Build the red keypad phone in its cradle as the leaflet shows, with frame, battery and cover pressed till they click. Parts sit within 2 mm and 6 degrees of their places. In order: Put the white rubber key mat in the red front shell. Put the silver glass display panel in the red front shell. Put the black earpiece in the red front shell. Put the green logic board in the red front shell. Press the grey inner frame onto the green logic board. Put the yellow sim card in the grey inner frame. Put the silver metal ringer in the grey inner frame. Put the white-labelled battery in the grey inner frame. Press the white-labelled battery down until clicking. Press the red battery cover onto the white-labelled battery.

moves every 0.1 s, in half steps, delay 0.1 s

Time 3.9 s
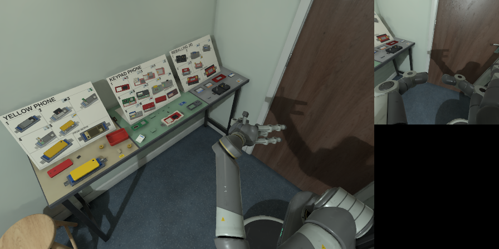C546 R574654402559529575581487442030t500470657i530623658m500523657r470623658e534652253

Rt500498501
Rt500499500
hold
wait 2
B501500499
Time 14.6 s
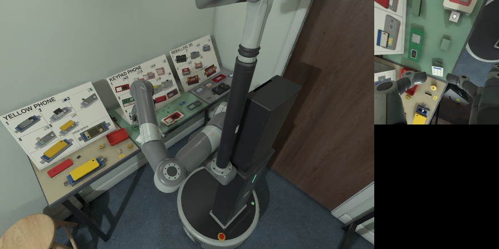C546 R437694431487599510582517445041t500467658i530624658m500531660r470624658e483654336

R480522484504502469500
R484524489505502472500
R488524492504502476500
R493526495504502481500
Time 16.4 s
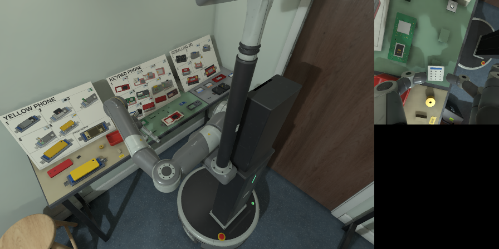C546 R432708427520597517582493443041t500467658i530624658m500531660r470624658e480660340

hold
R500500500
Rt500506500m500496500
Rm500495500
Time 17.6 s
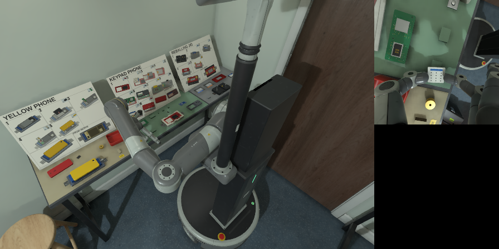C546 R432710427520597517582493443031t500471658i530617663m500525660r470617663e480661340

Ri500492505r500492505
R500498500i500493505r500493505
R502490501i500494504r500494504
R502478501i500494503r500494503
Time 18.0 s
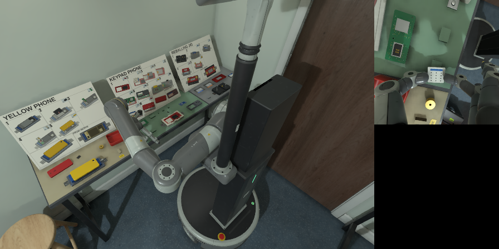C546 R432709427520597517582493443031t500471658i530608670m500525660r470608670e480661339

R503466502499502504500i500498501r500498501
R505458503499502512500i500498501r500498501
R508458506498502520500i500497502r500497502
R513462509498502528500
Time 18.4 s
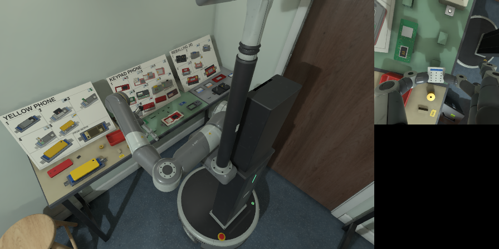C546 R433701427513598516581498442031t500471658i530604672m500525660r470604672e480657339

R518468513497500532500e517498485
R521472515497500532500e515500489
R525476520497502532500e511500491
R531478526496502531500i500501499m500495499r500501499e505494496
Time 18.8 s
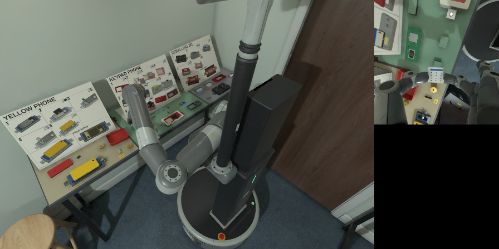C546 R436694430489598514579517441031t500471658i530601674m500525660r470601674e484655335

R543478537497504529500e495490504
R554478549496506527500e477478516
R562484558496506512500i500499500r500499500e459478538
R565488564497508498500e446476553
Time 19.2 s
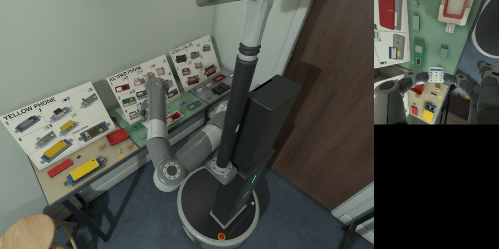C546 R446690439469594511572531438031t500471658i530601673m500525660r470602673e482652337

R568498567496510485500e440486563
R567504566496510478500e439494574
R562512565492508473500e438496583
R560524561489510470500e442502587
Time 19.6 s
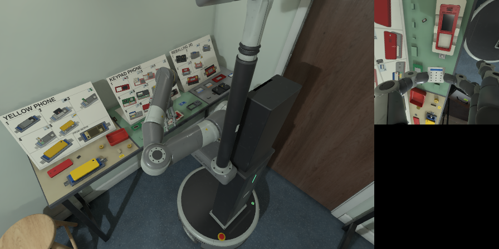C546 R461689454481598509571520432031t500471658i530600674m500525660r470600674e470649350

R546540549488510475500e456516574
R532548534489508480500
R521548519493506485500
R509546508497504493500
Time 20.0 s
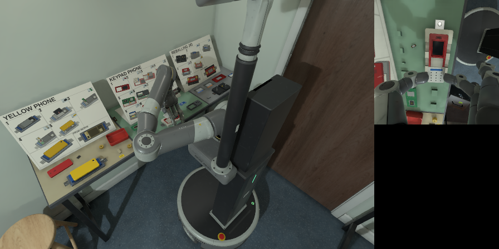C546 R471698463498600501568502427031t500471658i530600674m500525660r470600674e459650367

R502536504499502497500
R502522501
R500510500
hold
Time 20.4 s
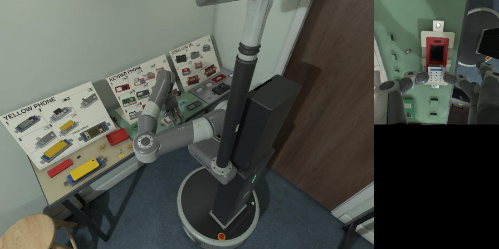C546 R472705464500600500567499426031t500471658i530600674m500525660r470600674e458654368

R500500500
hold
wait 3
R500500500494500508500
R500502500488500514500
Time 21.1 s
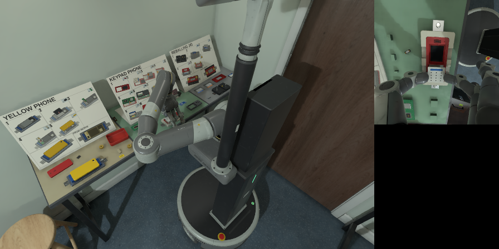C546 R472706464500600500567500426031t500471658i530600674m500525660r470600674e458655368

R502506501e490484522
R500512500e497506508
R498512499e501506498
R500508500m500496498e502506501
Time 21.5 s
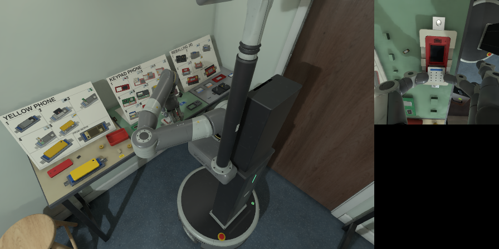C546 R472707464494600495567500426031t500471658i530600674m500525660r470600674e457651372

R502504501t500501500m500499500
Rt500499500m500501500
Rt500498500m500502500
R500502500t500497500m500503500
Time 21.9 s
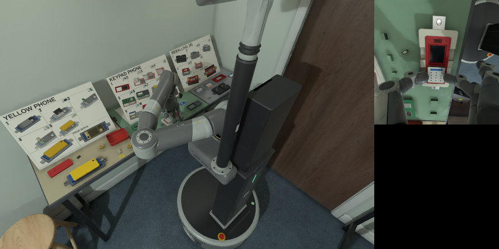C546 R472708464494600495567500426031t500471658i530600674m500525660r470600674e457652372

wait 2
Rt500498500m500502501
Rm500502501
Rm500503501
Rt500499501
hold
Rm500503502
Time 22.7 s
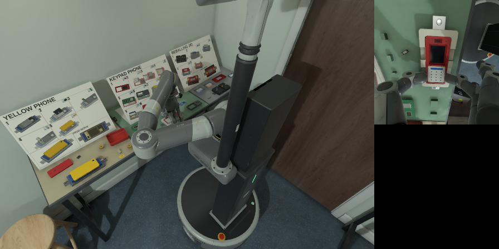C546 R472708464494600495567500426037t500468658i530600674m500528660r470600674e457652372

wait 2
R500498500502502497500
R498494499506502495500
R499496497507500493500t500501500
R501498498507500493500i500508496m500500499r500508496
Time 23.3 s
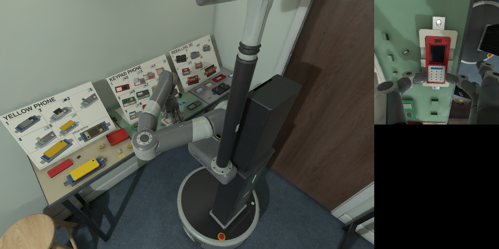C546 R471707464497600497567500425039t500467658i530600674m500530661r470600674e458653370

Rt500502500i500515491m500499499r500515491
Ri500518488r500518488
Ri500515489r500515489
Rt500505500i500511491m500494500r500511491
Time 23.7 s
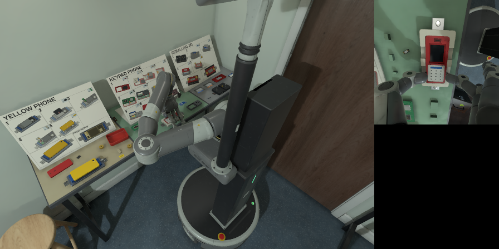C546 R471707464500600500567500426037t500469658i530613666m500529661r470613666e459656367

hold
Rm500494500
Rt500503500m500494500
Rt500503500m500494500
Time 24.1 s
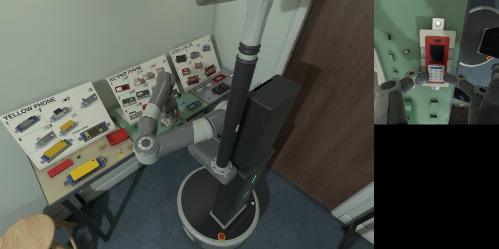C546 R472707464500600500567500425028t500473658i530624657m500524661r470624657e459656367

Rt500503500m500494500
Rt500504499m500494499
Rt500504499m500494499
Rt500504500m500495500
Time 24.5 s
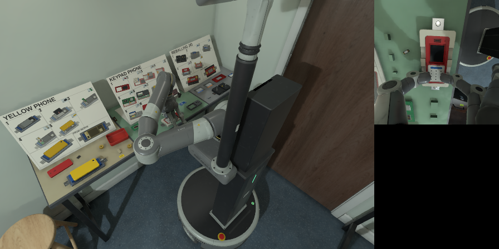C546 R472707464500600500567500425018t500476658i530624657m500517660r470624657e459656367

Rt500504500m500495500
Rt500505500m500495500
Rt500505500m500495500
Rt500505499m500496500
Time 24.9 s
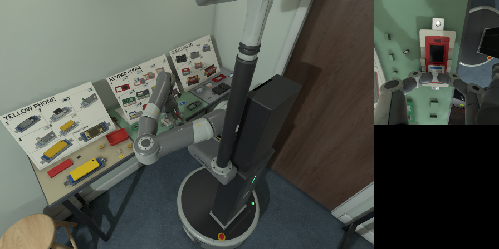C546 R472707464500600500567500425007t500480658i530624657m500510660r470624657e459656367

Rt500505499
R500502500t500505499
R500506500t500505500
R502510501t500505500
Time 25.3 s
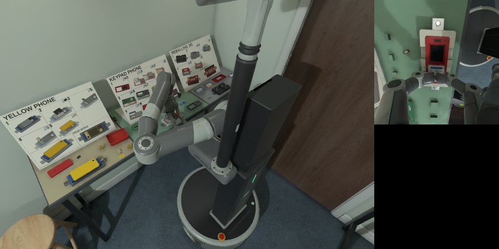C546 R471707464500600500567500425000t500486658i530624657m500507660r470624657e459656367

R503508502500498500500t500500499m500499499
R503506502t500501499i500497503m500495498r500497503
R502506501500498500500t500502498i500493506m500494497r500493506
R502502501t500502499i500495505m500496498r500494505
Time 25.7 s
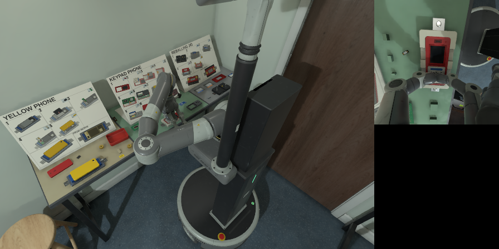C546 R472709464500600500567500426000t500487657i530624657m500507660r470624657e459656368

R502496501t500499500i500499501m500501499r500499501
R502490501t500496501i500504496m500507501r500505496
R500486500t500495501i500504496m500508501r500506495
R500488500
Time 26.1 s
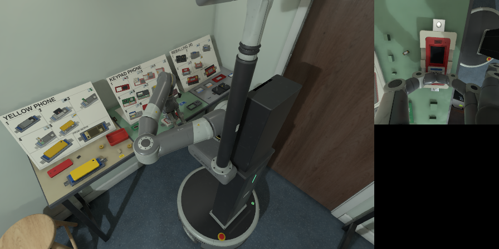C546 R472708464500600500568500427000t500486657i530619662m500509659r470621660e459656368

Ri500503497
Rt500499500i500503497
Ri500503497
Ri500503497
Ri500503497
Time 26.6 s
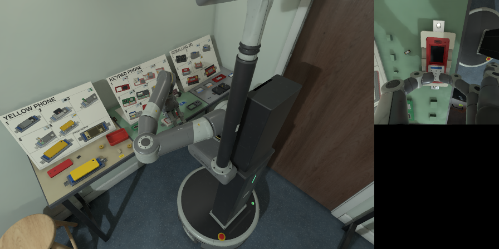C546 R472706464500600500568500427009t500483658i530617664m500515661r470625657e458655368

hold
Ri500505496
Ri500506495
R496500495497500501500
R491498484494502505500i500505496e501486498
